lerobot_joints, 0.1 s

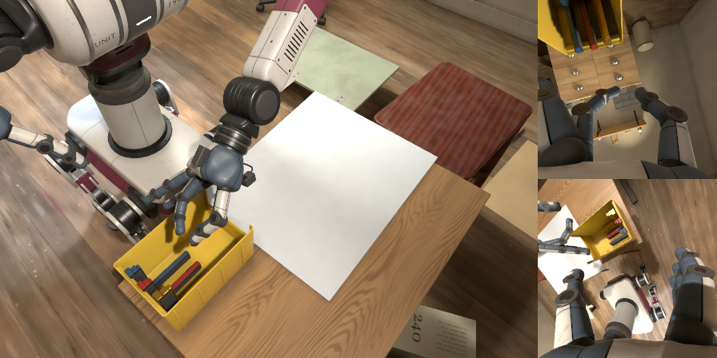R joints 171 94 67 143 108 100 -11, 400 -343 1011, 31 10 -94, -41 -88 -23, 126, tips 0 -75 145, 23 74 147, 0 74 147, -23 74 147. L joints 128 6 59 95 84 2 92, 584 -220 917, 16 -85 -50, 95 -1 32, 20, tips 0 20 145, 23 -102 130, 0 -18 147, -23 -102 130. Torso joints 107. Camera 881 -362 1485, -38 43 -82, 76 66 0
{"right_j1.pos": 170.8, "right_j2.pos": 93.9, "right_j3.pos": 67.5, "right_j4.pos": 142.5, "right_j5.pos": 108.2, "right_j6.pos": 99.6, "right_j7.pos": -11.0, "right_grip.pos": 100, "right_thumb_x.pos": 0.0, "right_thumb_y.pos": -75.3, "right_thumb_z.pos": 145.1, "right_index_x.pos": 23.0, "right_index_y.pos": 73.6, "right_index_z.pos": 146.7, "right_middle_x.pos": 0.0, "right_middle_y.pos": 73.6, "right_middle_z.pos": 146.7, "right_ring_x.pos": -23.0, "right_ring_y.pos": 73.6, "right_ring_z.pos": 146.7, "left_j1.pos": 128.3, "left_j2.pos": 5.8, "left_j3.pos": 59.5, "left_j4.pos": 95.5, "left_j5.pos": 84.4, "left_j6.pos": 1.5, "left_j7.pos": 92.4, "left_grip.pos": 16, "left_thumb_x.pos": 0.0, "left_thumb_y.pos": 19.8, "left_thumb_z.pos": 145.1, "left_index_x.pos": 23.0, "left_index_y.pos": -102.0, "left_index_z.pos": 129.8, "left_middle_x.pos": 0.0, "left_middle_y.pos": -17.5, "left_middle_z.pos": 146.5, "left_ring_x.pos": -23.0, "left_ring_y.pos": -102.0, "left_ring_z.pos": 129.8, "t1.pos": 107.2}

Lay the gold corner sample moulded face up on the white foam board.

{"right_j1.pos": 170.6, "right_j2.pos": 93.9, "right_j3.pos": 67.6, "right_j4.pos": 142.5, "right_j5.pos": 108.2, "right_j6.pos": 99.6, "right_j7.pos": -10.9, "right_grip.pos": 100, "right_thumb_x.pos": 0.0, "right_thumb_y.pos": -75.3, "right_thumb_z.pos": 145.1, "right_index_x.pos": 23.0, "right_index_y.pos": 73.6, "right_index_z.pos": 146.8, "right_middle_x.pos": 0.0, "right_middle_y.pos": 73.6, "right_middle_z.pos": 146.8, "right_ring_x.pos": -23.0, "right_ring_y.pos": 73.6, "right_ring_z.pos": 146.8, "left_j1.pos": 127.4, "left_j2.pos": 2.1, "left_j3.pos": 61.3, "left_j4.pos": 92.8, "left_j5.pos": 80.4, "left_j6.pos": 6.6, "left_j7.pos": 97.8, "left_grip.pos": 16, "left_thumb_x.pos": 0.0, "left_thumb_y.pos": 19.6, "left_thumb_z.pos": 145.4, "left_index_x.pos": 23.0, "left_index_y.pos": -102.9, "left_index_z.pos": 129.2, "left_middle_x.pos": 0.0, "left_middle_y.pos": -17.6, "left_middle_z.pos": 146.4, "left_ring_x.pos": -23.0, "left_ring_y.pos": -102.9, "left_ring_z.pos": 129.2, "t1.pos": 107.1}
